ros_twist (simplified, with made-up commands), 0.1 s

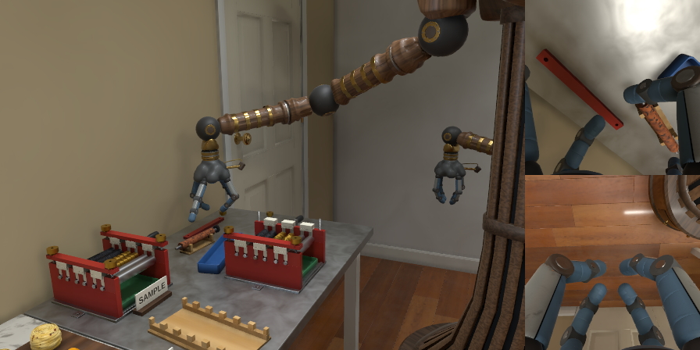R 421 -357 725, 0 -1 -100, 32 95 -1, 31, tips 0 -25 178, 26 0 179, 0 26 178, -26 0 179. L 625 692 841, -2 -1 -100, -84 -55 2, 41, tips 0 33 164, 143 0 160, 0 -28 163, -146 0 158. Base. Camera -685 1362 1309, 81 -54 -23, -56 -83 -3

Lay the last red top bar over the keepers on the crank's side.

right_twist: {linear: {x: 0.000, y: 0.000, z: 0.000}, angular: {x: 0.00, y: 0.00, z: 0.00}}
right_gripper: {position: 0.031}
right_thumb: {thumb_x: 0.000, thumb_y: 0.000, thumb_z: 0.000}
right_index: {index_x: 0.000, index_y: 0.000, index_z: 0.000}
right_middle: {middle_x: 0.000, middle_y: 0.000, middle_z: 0.000}
right_ring: {ring_x: 0.000, ring_y: 0.000, ring_z: 0.000}
left_twist: {linear: {x: 0.147, y: 0.036, z: -0.059}, angular: {x: -0.03, y: 0.00, z: -0.27}}
left_gripper: {position: 0.035}
left_thumb: {thumb_x: 0.000, thumb_y: 0.021, thumb_z: 0.012}
left_index: {index_x: 0.000, index_y: 0.000, index_z: 0.000}
left_middle: {middle_x: 0.000, middle_y: 0.009, middle_z: -0.010}
left_ring: {ring_x: 0.000, ring_y: 0.000, ring_z: 0.000}
cmd_vel: {linear: {x: 0.000, y: 0.000}, angular: {z: 0.00}}
